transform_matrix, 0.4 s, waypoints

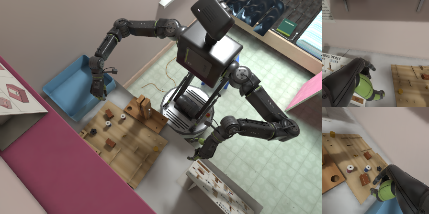R 538 -316 148, -2 8 -100, 86 51 3, 2, tips 15 34 124, 16 60 125, 7 44 72, -10 40 64, -21 39 57. L 467 266 306, 29 -50 -82, -86 -50 0, 43, tips 15 -7 124, 16 -87 125, 6 -44 74, -10 -40 66, -21 -39 59. Base. Camera 681 259 1261, -27 -24 -93, -67 74 1
right matrix: -0.513 0.858 -0.020 0.538 0.855 0.513 0.083 -0.316 0.082 0.025 -0.996 0.148; gripper: 0.002; thumb: 0.015 0.034 0.124; index: 0.016 0.060 0.125; middle: 0.007 0.044 0.072; ring: -0.010 0.040 0.064; little: -0.021 0.039 0.057
left matrix: 0.411 -0.865 0.289 0.467 -0.705 -0.502 -0.500 0.266 0.578 0.002 -0.816 0.306; gripper: 0.043; thumb: 0.015 -0.007 0.124; index: 0.016 -0.087 0.125; middle: 0.006 -0.044 0.074; ring: -0.010 -0.040 0.066; little: -0.021 -0.039 0.059
base: 0.000 0.000 0.000

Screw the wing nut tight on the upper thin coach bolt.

right matrix: -0.730 0.683 0.027 0.595 0.683 0.730 -0.020 -0.193 -0.033 0.004 -0.999 0.094; gripper: 0.007; thumb: 0.015 0.031 0.125; index: 0.016 0.063 0.126; middle: 0.006 0.044 0.074; ring: -0.010 0.040 0.066; little: -0.021 0.039 0.059
left matrix: 0.410 -0.865 0.290 0.467 -0.705 -0.502 -0.501 0.267 0.579 0.001 -0.816 0.306; index: 0.015 -0.087 0.126; middle: 0.006 -0.044 0.073
